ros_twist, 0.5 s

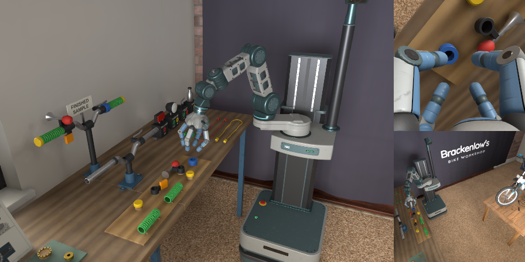R 485 -391 901, 20 -18 -96, 1 -98 18, 55, tips 0 -37 158, 38 0 158, 0 37 158, -37 0 157. Base. Camera 1632 201 1570, -81 -40 -42, -43 90 -2

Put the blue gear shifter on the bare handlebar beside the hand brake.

twist: {linear: {x: 0.003, y: 0.012, z: -0.046}, angular: {x: 0.02, y: 0.03, z: 0.00}}
gripper: {position: 0.056}
thumb: {thumb_x: 0.000, thumb_y: 0.000, thumb_z: 0.000}
index: {index_x: 0.000, index_y: 0.000, index_z: 0.000}
middle: {middle_x: 0.000, middle_y: 0.000, middle_z: 0.000}
ring: {ring_x: 0.000, ring_y: 0.000, ring_z: 0.000}
cmd_vel: {linear: {x: 0.000, y: 0.000}, angular: {z: 0.000}}
